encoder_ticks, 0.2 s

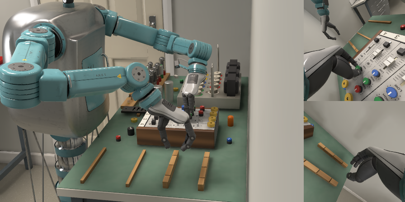R joints 87 75 -90 120 53 -59 56, 486 -331 134, -1 0 -100, 100 0 -1, 30, tips 15 24 124, 24 69 126, 6 69 125. L joints 73 17 -72 82 89 -66 -39, 480 -25 98, 0 0 -100, 8 100 0, 4, tips 15 -32 124, 16 -58 126, 7 -44 63. Torso joints 307. Base. Camera 675 -1302 643, -23 90 -36, 97 23 -6
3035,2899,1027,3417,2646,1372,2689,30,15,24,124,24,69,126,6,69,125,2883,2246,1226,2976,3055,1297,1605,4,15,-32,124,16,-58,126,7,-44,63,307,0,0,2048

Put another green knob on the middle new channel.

3035,2899,1027,3417,2646,1372,2690,30,15,24,124,24,70,126,7,69,125,2876,2247,1224,2974,3052,1302,1600,0,17,-44,120,18,-48,122,7,-44,63,307,0,0,2048
